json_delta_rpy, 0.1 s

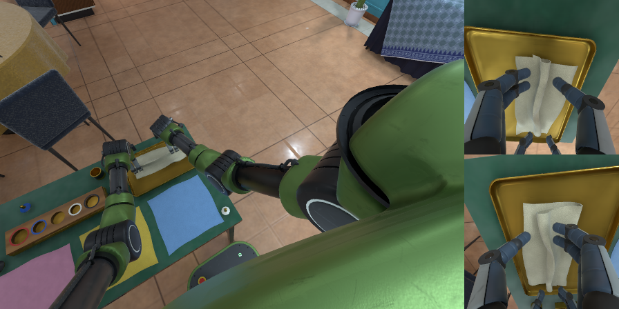R 702 -73 50, -1 -1 -100, -100 1 1, 35, tips 0 -26 146, 12 26 147, -12 25 147. L 695 106 50, 0 0 -100, 100 -2 -1, 35, tips 0 26 146, 12 -25 147, -12 -25 146. Base. Head -32 60. Camera 92 -35 902, 42 -27 -87, -53 -85 0

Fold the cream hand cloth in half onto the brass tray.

{"right": {"position": {"x": -0.1, "y": -0.1, "z": -3.1}, "grip": 0.27}, "left": {"position": {"x": 0.2, "y": 0.3, "z": -2.4}, "grip": 0.27}}
